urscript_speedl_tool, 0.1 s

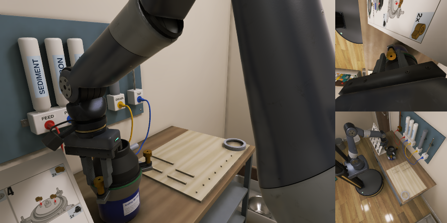R -167 283 408, 0 100 2, -98 0 22, 32. Base. Camera 457, -1 29 96, 100 4 0

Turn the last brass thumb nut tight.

speedl(in_tool([0.004, -0.006, -0.005, 0.06, -0.01, 2.13]), a=5)
rq_move(212)
set_base([0.000, 0.000, 0.00])
